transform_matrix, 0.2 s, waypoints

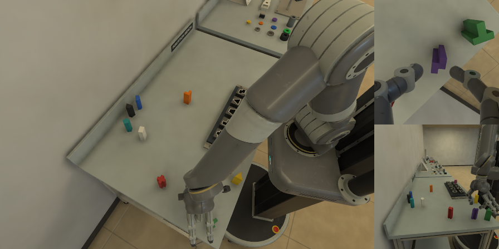R 388 247 120, 0 0 -100, -32 95 0, 40, tips 0 -33 176, 30 123 159, 0 31 178, -30 125 157. Base. Camera 417 410 927, 7 -52 -85, -98 -19 3
matrix: -0.947 -0.321 0.000 0.388 -0.321 0.947 0.001 0.247 -0.001 0.001 -1.000 0.120; gripper: 0.040; thumb: 0.000 -0.033 0.176; index: 0.030 0.123 0.159; middle: 0.000 0.031 0.178; ring: -0.030 0.125 0.157
base: 0.000 0.000 0.000

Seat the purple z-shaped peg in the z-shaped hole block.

matrix: -0.964 -0.268 0.000 0.389 -0.268 0.964 -0.001 0.251 0.001 -0.001 -1.000 0.087; gripper: 0.033; thumb: 0.000 -0.031 0.176; index: 0.030 0.125 0.156; middle: 0.000 0.029 0.178
